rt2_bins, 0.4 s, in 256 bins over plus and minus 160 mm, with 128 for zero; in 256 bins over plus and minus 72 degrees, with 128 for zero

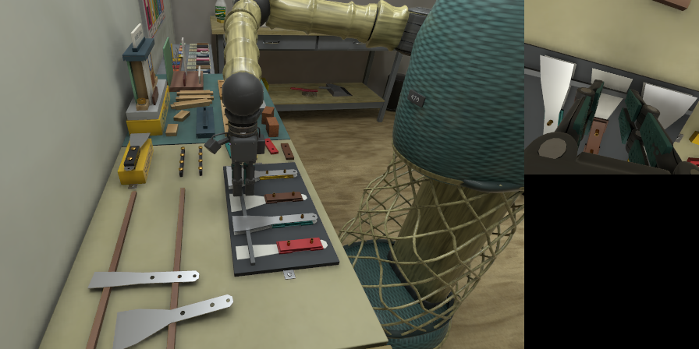R 671 56 66, -1 -1 -100, -9 -100 1, 35. Base. Camera 778 635 523, -21 -78 -59, -97 23 4

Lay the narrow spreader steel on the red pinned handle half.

0 195 192 129 128 127 125 176 128 128 128
